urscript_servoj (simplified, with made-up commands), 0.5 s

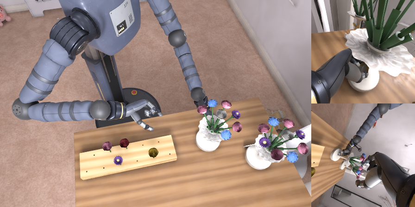R joints -27 50 13 137 74 -40 -98, 424 -237 303, 88 5 -48, -7 100 -4, 38, tips 15 11 124, 15 83 125, 6 44 74, -10 41 65, -21 39 60. L joints 32 4 -55 50 -10 -14 108, 632 -57 42, 23 -73 -64, -95 -31 0, 9, tips 14 -29 123, 16 -60 125, 7 -46 62, -10 -43 56, -22 -42 51. Torso joints 784. Base. Camera 641 -549 1095, -28 42 -86, 84 55 -1
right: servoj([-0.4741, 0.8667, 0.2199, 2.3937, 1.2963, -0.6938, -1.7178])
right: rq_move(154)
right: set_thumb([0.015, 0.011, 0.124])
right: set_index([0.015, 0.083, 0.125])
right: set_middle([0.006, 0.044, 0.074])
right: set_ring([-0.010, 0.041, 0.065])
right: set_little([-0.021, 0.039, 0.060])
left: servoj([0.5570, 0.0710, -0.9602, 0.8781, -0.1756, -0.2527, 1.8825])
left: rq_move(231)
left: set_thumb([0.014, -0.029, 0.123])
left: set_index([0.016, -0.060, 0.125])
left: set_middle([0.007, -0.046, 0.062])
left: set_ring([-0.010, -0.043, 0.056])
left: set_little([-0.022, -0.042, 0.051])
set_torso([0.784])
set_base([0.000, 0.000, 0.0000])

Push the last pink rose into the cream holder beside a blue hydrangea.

right: servoj([-0.9167, 0.6596, 0.5974, 2.3787, 1.6097, -0.7580, -2.0619])
right: set_index([0.016, 0.083, 0.125])
right: set_ring([-0.010, 0.040, 0.066])
left: servoj([0.5577, 0.0776, -0.9662, 0.8913, -0.1670, -0.2617, 1.8820])
left: rq_move(255)
left: set_thumb([0.019, -0.048, 0.117])
left: set_index([0.019, -0.041, 0.118])
left: set_ring([-0.011, -0.043, 0.055])
left: set_little([-0.021, -0.041, 0.052])
set_base([0.000, 0.000, 0.0002])
